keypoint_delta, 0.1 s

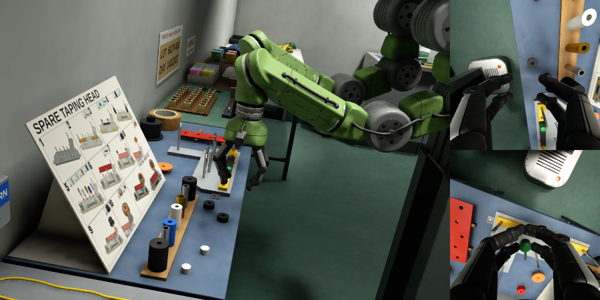R 104 420 1272, -1 100 -1, 27 0 -96, 0, tips 18 -6 146, 18 7 146, -18 16 146, -18 -17 146. L 87 422 943, 0 100 0, -97 0 25, 43, tips 18 30 147, 18 -29 146, -18 -29 147, -18 30 147. Base. Camera 525, 5 35 93, 99 -13 0

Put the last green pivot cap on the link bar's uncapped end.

R494502496502499501502499501t500503499i500497498m500495499r500505499 L494503496502500502502500502t500500500i500500500m500500500r500499500 B499500500
